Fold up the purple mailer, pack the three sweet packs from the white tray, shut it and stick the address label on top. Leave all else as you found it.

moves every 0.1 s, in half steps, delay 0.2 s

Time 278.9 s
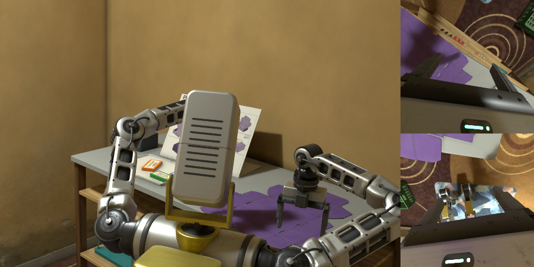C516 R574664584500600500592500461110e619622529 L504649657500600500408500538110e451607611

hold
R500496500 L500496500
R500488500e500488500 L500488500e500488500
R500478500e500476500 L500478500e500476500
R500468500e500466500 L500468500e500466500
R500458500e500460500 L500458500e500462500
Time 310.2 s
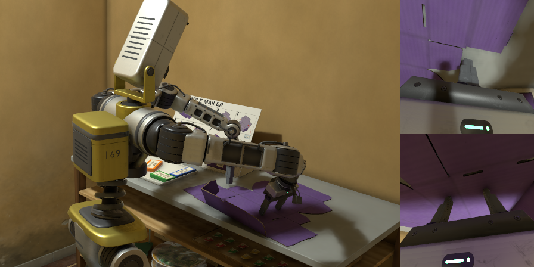C516 R566690675474590534421500438069e559616592 L535689734500600499438501579000e469606739

L504508500
L506520498
L508524494
L512514488
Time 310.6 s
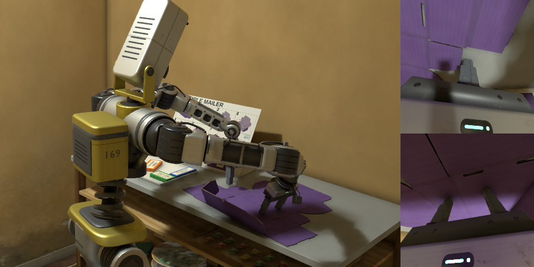C516 R566690675474590534421500438069e559616592 L535691733500600500438500579000e469607739

L512504490
L508502492
L508496492
L508488492e504484498
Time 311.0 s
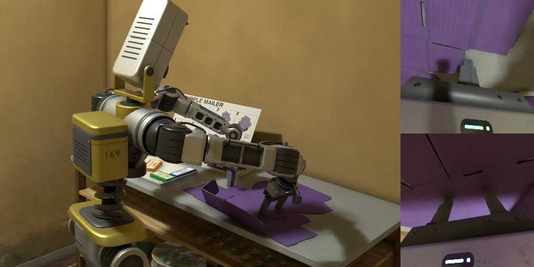C516 R566690675474591533421500438069e559616592 L536692733500600500438499578000e471608737

L510474488e502478498
L514462484
L519458479
L525456471
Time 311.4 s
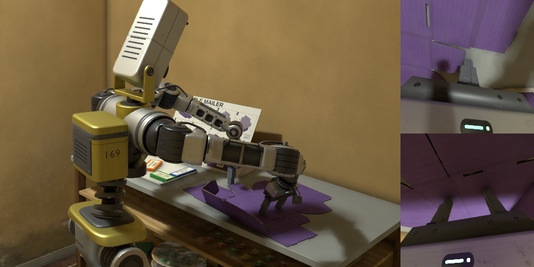C516 R566690675474591533421500438069e559616592 L536687732499600501438499578000e471604737

L533458459
L544464447
L548482439
L548500439
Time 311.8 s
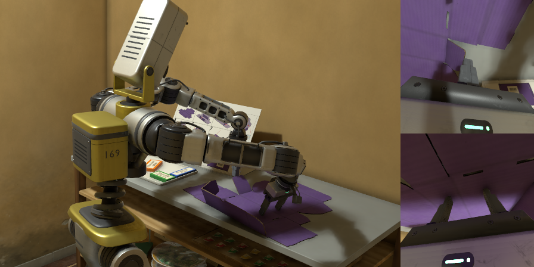C516 R566690675474591533421500438069e559616592 L542676725500600500438500579000e475599734

L546514445
L542532451
L533550461
L523564475
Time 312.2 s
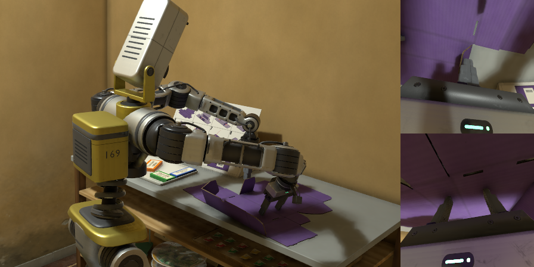C516 R566690675474590534421500438069e559616592 L552679712500600500438500579000e484603724

L512554486
L506528496
R498506490498494498494 L498488508
R501476478498488494500e505472482 L487450522
